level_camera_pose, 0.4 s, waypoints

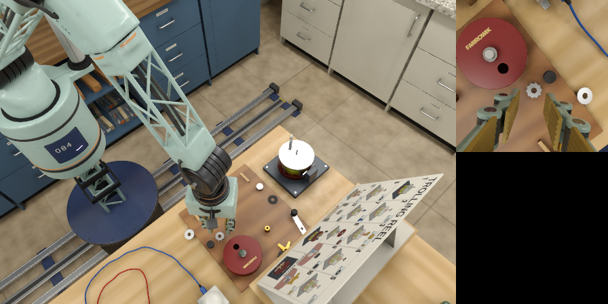R -95 978 380, -1 100 0, -99 -1 12, 39. Camera 1056, -6 83 55, 100 7 0
R476745345499600500401499512039

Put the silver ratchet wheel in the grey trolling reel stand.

R475756345501600501401501512039
